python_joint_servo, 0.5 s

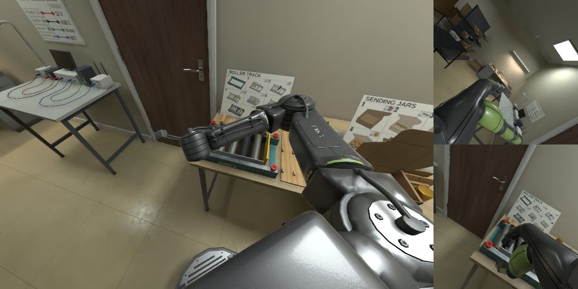R joints 84 35 -95 124 36 -107 125, 476 -136 197, 28 3 -96, 77 -60 20, 38, tips 15 20 124, 24 74 125, 7 73 125, -10 40 66, -22 39 60. L joints -7 105 59 143 48 -97 165, 382 342 621, 99 -15 3, -15 -99 -2, 96, tips 15 12 123, 21 -106 124, 4 -106 125, -13 -107 122, -28 -104 102. Torso joints 455. Base. Head -26 47. Camera 93 -33 624, 61 -30 -73, -43 -90 0
right.servo_j([1.470, 0.608, -1.654, 2.164, 0.623, -1.863, 2.183])
right.gripper.move(0.038)
right.move_thumb(0.015, 0.020, 0.124)
right.move_index(0.024, 0.074, 0.125)
right.move_middle(0.007, 0.073, 0.125)
right.move_ring(-0.010, 0.040, 0.066)
right.move_little(-0.022, 0.039, 0.060)
left.servo_j([-0.119, 1.825, 1.029, 2.492, 0.833, -1.690, 2.871])
left.gripper.move(0.096)
left.move_thumb(0.015, 0.012, 0.123)
left.move_index(0.021, -0.106, 0.124)
left.move_middle(0.004, -0.106, 0.125)
left.move_ring(-0.013, -0.107, 0.122)
left.move_little(-0.028, -0.104, 0.102)
torso.move(0.455)
base.move(0.000, 0.000, 0.000)
head.move(-0.449, 0.819)

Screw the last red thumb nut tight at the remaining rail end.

right.servo_j([1.584, 0.563, -1.761, 2.310, 0.654, -1.953, 2.384])
right.move_ring(-0.010, 0.041, 0.065)
right.move_little(-0.021, 0.039, 0.060)
left.servo_j([-0.121, 1.825, 1.028, 2.494, 0.831, -1.690, 2.874])
torso.move(0.456)
